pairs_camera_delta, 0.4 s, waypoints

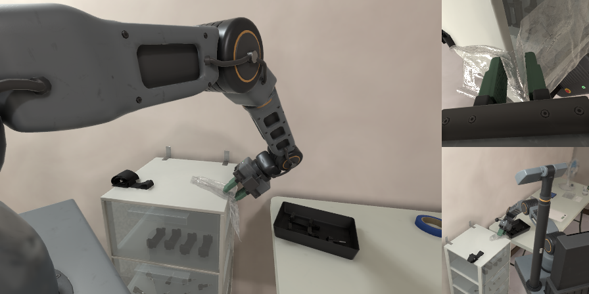R 31 131 642, -72 62 31, 67 74 9, 26. Camera 429, 2 -96 -28

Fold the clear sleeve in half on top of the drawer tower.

position x=+1 y=+0 z=-1 rotation rx=-0.2 ry=+0.1 rz=-0.4 grip=-5
